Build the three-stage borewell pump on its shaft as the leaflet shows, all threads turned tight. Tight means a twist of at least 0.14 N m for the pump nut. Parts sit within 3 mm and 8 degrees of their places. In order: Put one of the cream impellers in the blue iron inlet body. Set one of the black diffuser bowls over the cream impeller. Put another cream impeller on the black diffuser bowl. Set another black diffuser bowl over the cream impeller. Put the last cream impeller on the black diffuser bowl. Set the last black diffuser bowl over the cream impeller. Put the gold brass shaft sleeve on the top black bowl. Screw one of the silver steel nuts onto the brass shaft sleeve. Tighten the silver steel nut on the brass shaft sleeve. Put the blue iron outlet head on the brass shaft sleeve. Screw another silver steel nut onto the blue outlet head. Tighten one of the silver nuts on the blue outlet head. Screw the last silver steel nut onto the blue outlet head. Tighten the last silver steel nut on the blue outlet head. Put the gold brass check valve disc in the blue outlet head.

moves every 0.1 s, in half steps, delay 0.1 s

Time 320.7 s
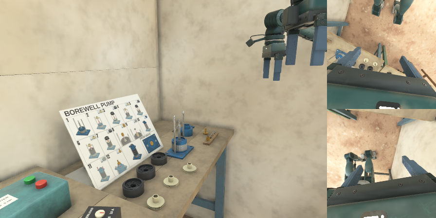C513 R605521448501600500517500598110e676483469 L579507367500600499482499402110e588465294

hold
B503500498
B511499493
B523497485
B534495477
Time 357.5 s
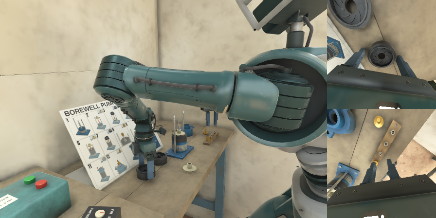C513 R563584502500600500598500522031e636523510 L482603421500600500541500409088e476510357

L500500500500500500460
L500500500500500500460
L500500500500500500460
L500500500500500500460
L500500500500500500460
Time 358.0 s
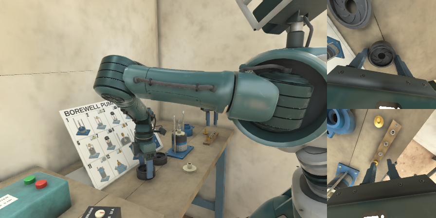C513 R563584502500600500598500522031e636523510 L482603421500600500541500409071e476510357

L500500500500500500490
L502484500500500500490
L502456500500500500490
L505426507
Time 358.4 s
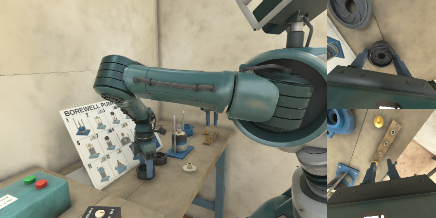C513 R563584502500600500598500522031e636523510 L482601421500600500541500409070e476508356

L511408515
L517400524500502500500
L525400534
L531406545e522452531
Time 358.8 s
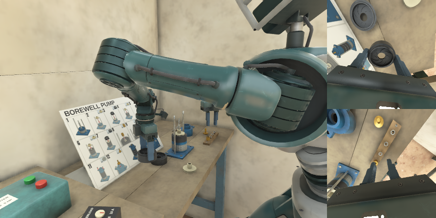C513 R563584502500600500598500521031e636523510 L484582425500600500540500408070e478499355

L538414553500502498500
L540420560
L546426565
L549432570
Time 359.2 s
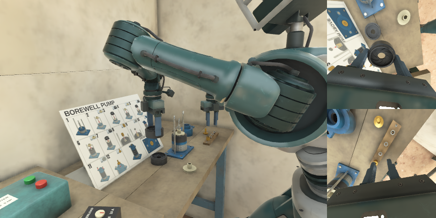C513 R563584502500600500598500521031e636523510 L491566435500600500539500408070e482493362

L552438574500502500500
L553446577
L556454581500502500500
L558468584e561496580
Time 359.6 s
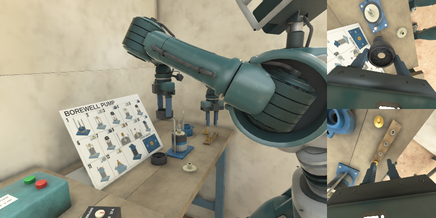C513 R563584502500600500598500522031e636523510 L502553450500600500539500408070e491488376

L559482586e566504582
L552506574
L537532555502502500500
L520540531
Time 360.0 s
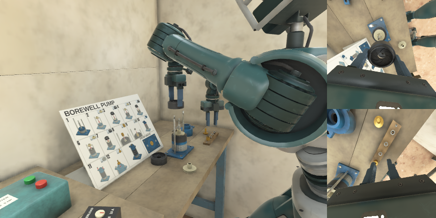C513 R563584502500600500598500521031e636523510 L514549467500600499538499408070e504490393

L507522514
hold
hold
hold
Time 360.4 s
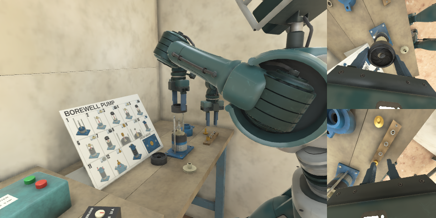C513 R563584502500600500598500522031e636523510 L517554471500600500537500407070e506493397

L498524500498500500500
L498554500494500499500
L498582500491500496500
L498592500487500493500
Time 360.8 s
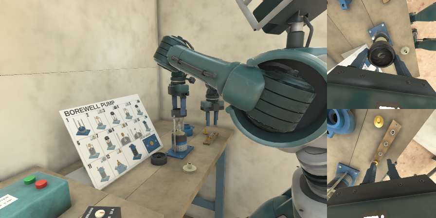C513 R563584502500600500598500521031e636523510 L517564471501600496537496407070e506499399

L498586500487500493500
L500570500489500496500
L500540500
hold
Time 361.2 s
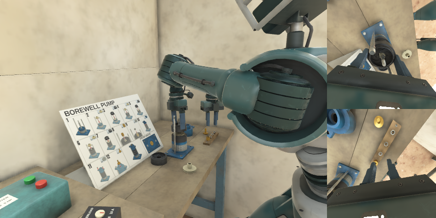C513 R563584502500600500598500521031e636523510 L517578471505599488537487408070e508508403

L500500500
hold
hold
L500504502
L502508500
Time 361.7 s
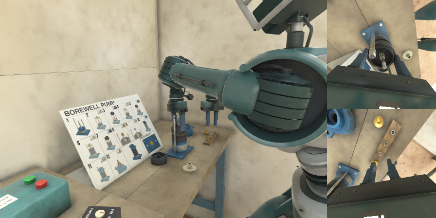C513 R563584502500600500598500521031e636523510 L517579471505599489537488408070e509510403

L503506497
L503502495
L501502496505498503500
L500504500509498504500
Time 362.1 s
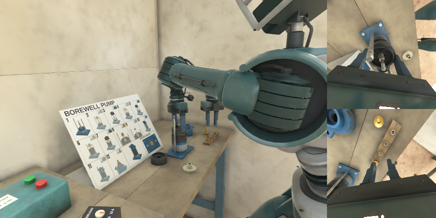C513 R563584502500600500598500521031e636523510 L517580470504599489537488408070e508510403

L500504500513500505500
L500506502513500507500
L500508502509500504500
L500510502506500501500
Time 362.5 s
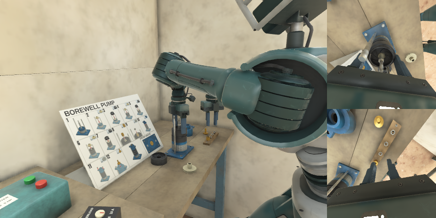C513 R563584502500600500598500522031e636523510 L517581471500600498538498408070e504507400

L498508502
hold
L500502500
hold
L502502500500500500512
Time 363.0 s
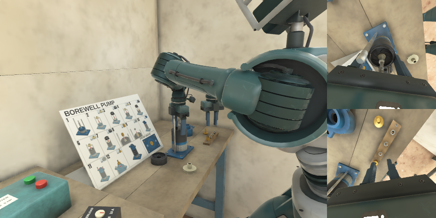C513 R563584502500600500598500521031e636523510 L517582471500600500538500408070e504507399

hold
hold
L500502500
hold
hold
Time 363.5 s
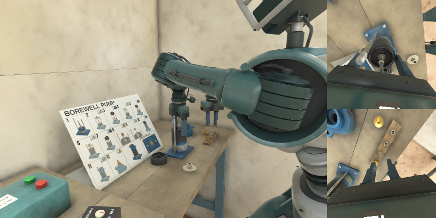C513 R563584502500600500598500521031e636523510 L517582471500600500538500408082e504507399

L500494500
L500466500
L500432500e506458493
L500406500
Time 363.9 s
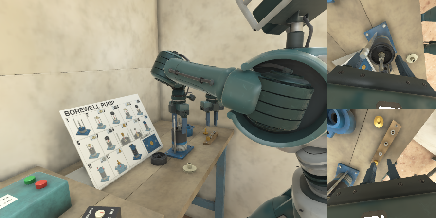C513 R563584502500600500598500522031e636523510 L517578471500600500538500408082e504506399

L503396495
L506408471
L510432443500500500460
L513476419500500500460
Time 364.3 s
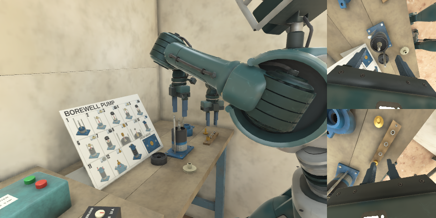C513 R563584502500600500598500522031e636523510 L518557465500600500538500408080e502491392

L516518405498500500460
L518550404498500500465
L515566409
L514578417e470504459
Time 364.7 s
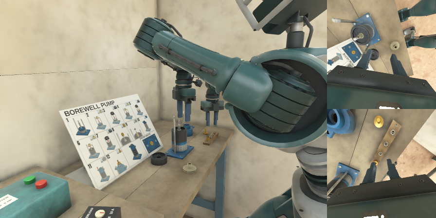C513 R563584502500600500598500522031e636523510 L521564445499600500538500408044e493488379

L514586425e476510470
L511594437e481522486
L509598449
L505594466
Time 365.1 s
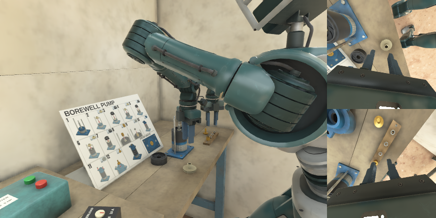C513 R563585502500600500598500521031e636523510 L523583432500600500538500408036e488492375

L502582480
L502550490
hold
L500500500
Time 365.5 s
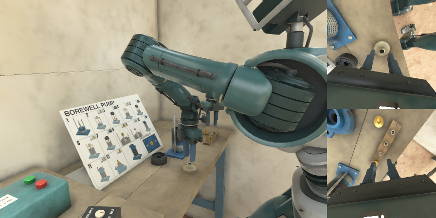C513 R563584502500600500598500521031e636523510 L524595429500600500538500408036e487498378

hold
L500502502
L500518500
L503534497
L501538496
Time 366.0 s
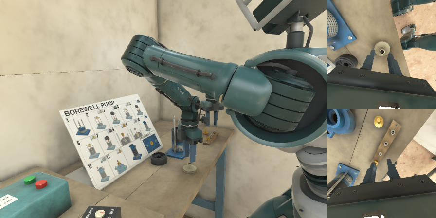C513 R563584502500600500598500522031e636523510 L524596429500600500538500408036e487499378

L500534500
L500522500
L500510500
hold
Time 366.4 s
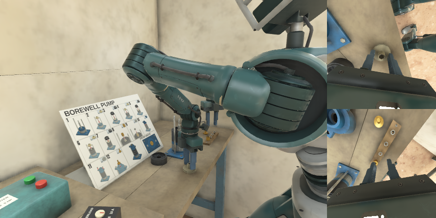C513 R563584502500600500598500522031e636523510 L524603428500600500538500408036e487503380

hold
L500500500502500500464
hold
hold
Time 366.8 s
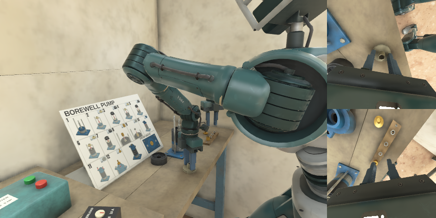C513 R563584502500600500598500522031e636523510 L524603428500600500538500408029e487503380

hold
hold
hold
L500496500
L500472502500494500500
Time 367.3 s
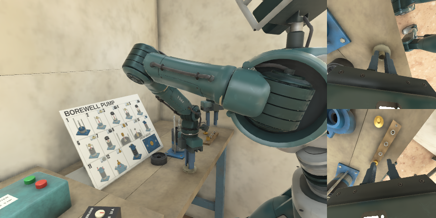C513 R563584502500600500598500522031e636523510 L524603428500600501538500408017e487503380

L498444508500488500500e508460491
L497420522498478500500e510450490
L494406536498468500500
L492402545500462500500
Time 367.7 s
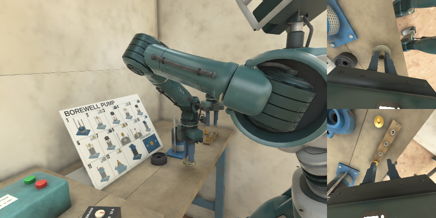C513 R563584502500600500598500521031e636523510 L524593430500600500546500411017e488496378

L491404551500462500500
L493406554500464500500
L492408558500464500500
L491412561500462498500
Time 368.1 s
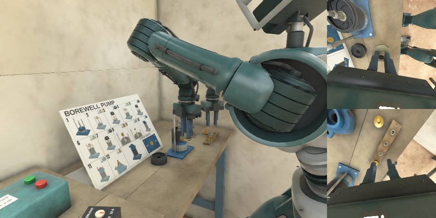C513 R563584502500600500598500521031e636523510 L522573441500600500568500427017e492488378

L488414565500462498500
L487420571502464500500
L486430575502464500500
L485466581500462500500
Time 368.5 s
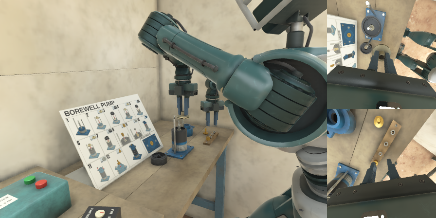C513 R563584502500600500598500522031e636523510 L519553457500600500587500451017e501484387

L485506579500462500500
L490546555500466500500
L494566527502472502500e513530527
L496550507502484502500e502514509
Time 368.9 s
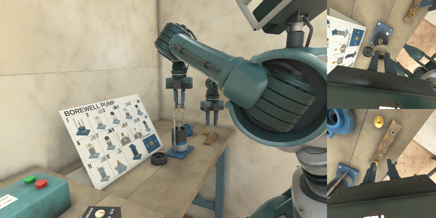C513 R563585502500600500598500522031e636523510 L518555470501600499597499475017e508491397

L498520502
hold
hold
L500510500500498500500
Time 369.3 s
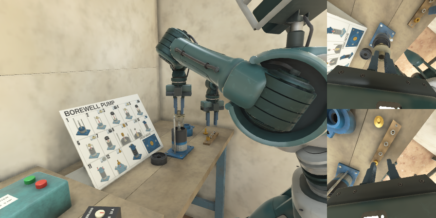C513 R563584502500600500598500522031e636523510 L517560471500600500598500479017e508492397

L498522500
L498536500
L498542500
L500540500
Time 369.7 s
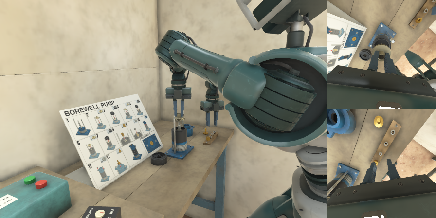C513 R563584502500600500598500521031e636523510 L517564471500600500598500480017e507494398

L500530500
L500526500
L500524500
L500526500
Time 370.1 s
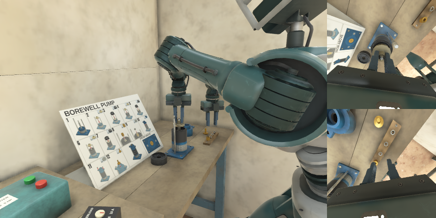C513 R563584502500600500598500521031e636523510 L517572471500600500598500480017e507498399

L500524502
L500516500
hold
hold
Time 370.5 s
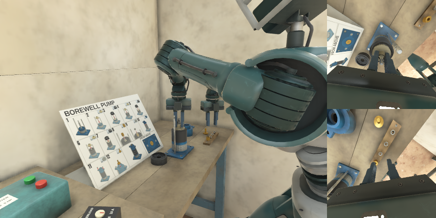C513 R563584502500600500598500521031e636523510 L517575471500600500598500480017e506499399

L498502500500500500512
hold
hold
hold
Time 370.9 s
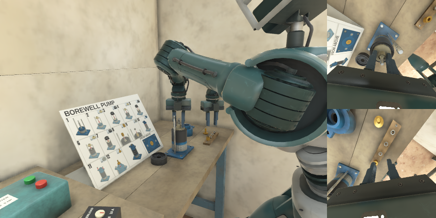C513 R563584502500600500598500521031e636523510 L517576471500600500598500480029e506499399

L502496500
L502472500
L500444500
L495420497
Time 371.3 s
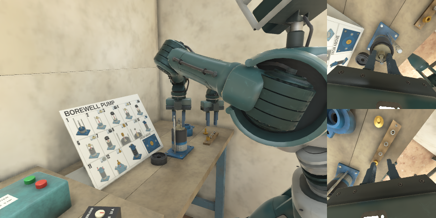C513 R563584502500600500598500521031e636523510 L517574471500600500598500480029e506498399

L488418487500498498540
L466456466500496498540
L446506446500496500540e459480450
L438544438500494500540
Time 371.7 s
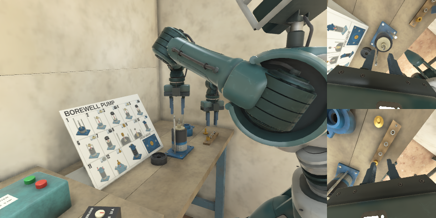C513 R563584502500600500598500522031e636523510 L514560468500600500598500482040e504491394

L443560441500494500538
L448572446498494500500
L451578453498494500500
L458584458500494500500
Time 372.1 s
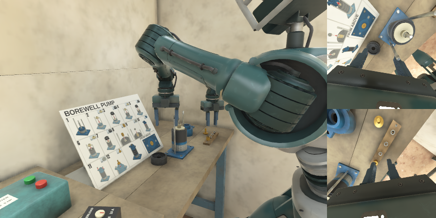C513 R563584502500600500598500522031e636523510 L501571455500600500599500486076e494492384

L465586464
L475580474500496502500
L484568486500496502500
L493540494
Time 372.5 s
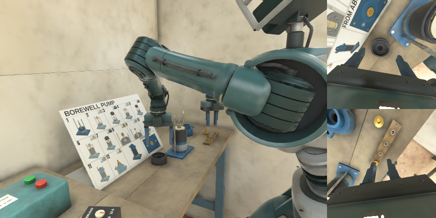C513 R563584502500600500598500521031e636523510 L494590448500600500599500489087e488502381

L498514498
hold
hold
L502520500
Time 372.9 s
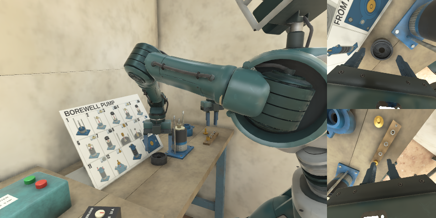C513 R563584502500600500598500521031e636523510 L493594447500600500599500490087e488503381

L502540500
L502548498
L500540500e504518511
L502524500
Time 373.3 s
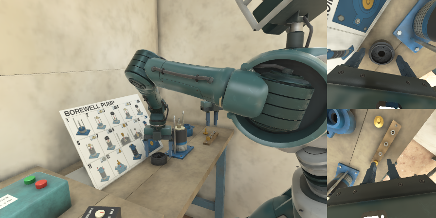C513 R563584502500600500598500522031e636523510 L493602447500600500599500490087e488507383

L500510500
hold
hold
L500500500500500498460
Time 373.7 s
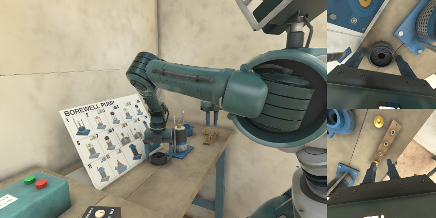C513 R563584502500600500598500522031e636523510 L493603447500600500599500490087e489508384

L500500500500500498460
L500500500500498500460
L500498500500500500460
L500500500500500500490
